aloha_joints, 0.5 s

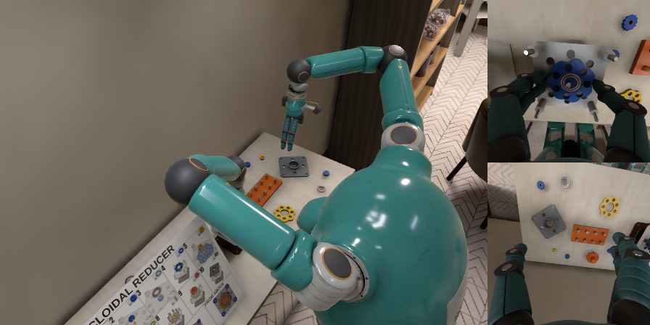R joints 95 88 -71 119 106 -90 -48, 390 -291 241, 0 0 -100, -19 98 0, 126, tips 0 -75 146, 12 74 147, -12 74 147. L joints 122 36 -116 106 -74 51 -6, 410 38 95, 4 1 -100, 1 -100 -1, 73, tips 0 46 146, 12 -44 147, -12 -45 147. Torso joints 473. Base. Camera -83 642 1082, 43 -59 -69, -82 -58 -2
[2.131, 0.631, -2.029, 1.857, -1.297, 0.882, -0.109, 0.58, 0.000, 0.046, 0.146, 0.012, -0.044, 0.147, -0.012, -0.045, 0.147, 1.664, 1.531, -1.234, 2.075, 1.848, -1.575, -0.836, 1.00, 0.000, -0.075, 0.146, 0.012, 0.074, 0.147, -0.012, 0.074, 0.147, 0.473, 0.000, 0.000, 0.000]

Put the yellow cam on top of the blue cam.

[2.172, 0.673, -1.992, 1.872, -1.246, 0.934, -0.140, 0.58, 0.000, 0.046, 0.146, 0.012, -0.045, 0.147, -0.012, -0.044, 0.147, 1.644, 1.513, -1.242, 2.047, 1.824, -1.561, -0.854, 0.92, 0.000, -0.063, 0.146, 0.012, 0.063, 0.147, -0.012, 0.063, 0.147, 0.473, 0.000, 0.000, 0.000]
